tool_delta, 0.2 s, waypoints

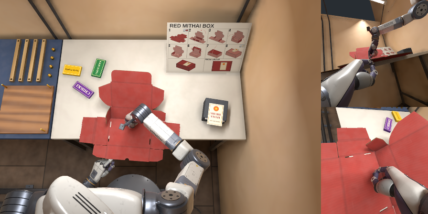R -132 1353 298, 14 89 -43, -60 42 68, 0, tips 33 78 95, 28 97 124, 5 40 64, -10 37 58, -22 38 54. L -247 1453 130, 70 52 49, -12 77 -63, 0, tips 32 -78 95, 29 -109 122, 6 -40 64, -10 -38 59, -22 -38 55. Base. Camera 2188, 0 96 29, 100 0 0

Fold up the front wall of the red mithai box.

R497503514506499502500t500500500i499529489m500500500r500500500l500500500 L495499502500500500500t500500500i500500500m500500500r500500500l500501500 B500500500
